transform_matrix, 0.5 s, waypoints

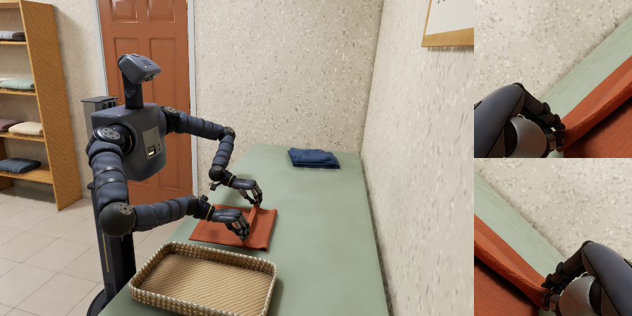R 546 -138 49, 56 1 -83, 81 18 55, 0, tips 15 38 124, 22 52 126, 4 52 126, -13 47 122, -28 48 109. L 538 117 49, 56 2 -83, -82 14 -55, 0, tips 15 -40 125, 22 -54 126, 4 -52 126, -13 -47 122, -28 -49 110. Base. Camera 783 -1121 691, -25 91 -33, 96 27 2
right matrix: -0.154 0.815 0.559 0.546 0.984 0.176 0.014 -0.138 -0.087 0.552 -0.829 0.049; gripper: 0.000; thumb: 0.015 0.038 0.124; index: 0.022 0.052 0.126; middle: 0.004 0.052 0.126; ring: -0.013 0.047 0.122; little: -0.028 0.048 0.109
left matrix: -0.105 -0.823 0.559 0.538 -0.990 0.137 0.016 0.117 -0.090 -0.552 -0.829 0.049; gripper: 0.000; thumb: 0.015 -0.040 0.125; index: 0.022 -0.054 0.126; middle: 0.004 -0.052 0.126; ring: -0.013 -0.047 0.122; little: -0.028 -0.049 0.110
base: 0.000 0.000 0.000

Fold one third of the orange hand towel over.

right matrix: -0.148 0.787 0.599 0.531 0.985 0.175 0.014 -0.138 -0.093 0.592 -0.800 0.032; thumb: 0.019 0.071 0.108; index: 0.019 0.032 0.117; middle: 0.005 0.041 0.120; ring: -0.013 0.048 0.122
left matrix: -0.101 -0.794 0.599 0.523 -0.990 0.138 0.016 0.116 -0.095 -0.592 -0.800 0.031; thumb: 0.019 -0.074 0.108; index: 0.019 -0.034 0.117; middle: 0.005 -0.041 0.121; ring: -0.013 -0.048 0.122
